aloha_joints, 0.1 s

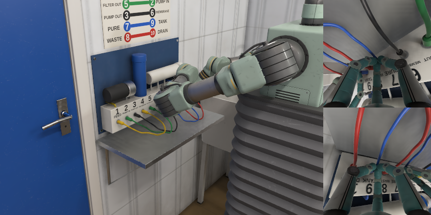R joints 62 42 -80 103 57 -63 1, 601 -155 90, 59 27 -76, -3 95 31, 0, tips 0 -11 147, 7 4 146, -3 4 143. L joints 60 11 -75 88 56 -86 -8, 601 -59 88, 56 -24 -79, 32 94 -6, 0, tips 0 10 146, 4 -6 145, -6 -4 144. Torso joints 457. Base. Camera -231 987 628, 60 -70 -39, -76 -65 -1
[1.044, 0.184, -1.304, 1.538, 0.986, -1.496, -0.147, 0.00, 0.000, 0.010, 0.146, 0.004, -0.006, 0.145, -0.006, -0.004, 0.144, 1.090, 0.740, -1.405, 1.798, 1.003, -1.106, 0.024, 0.00, 0.000, -0.011, 0.147, 0.007, 0.004, 0.146, -0.003, 0.004, 0.143, 0.457, 0.000, 0.000, 0.000]

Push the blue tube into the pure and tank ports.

[1.040, 0.186, -1.304, 1.548, 0.968, -1.506, -0.134, 0.07, 0.000, -0.008, 0.135, -0.014, 0.008, 0.130, 0.012, 0.007, 0.131, 1.082, 0.742, -1.400, 1.805, 0.980, -1.108, 0.036, 0.00, 0.000, 0.002, 0.140, -0.007, -0.004, 0.136, 0.006, -0.004, 0.136, 0.457, 0.000, 0.000, 0.000]
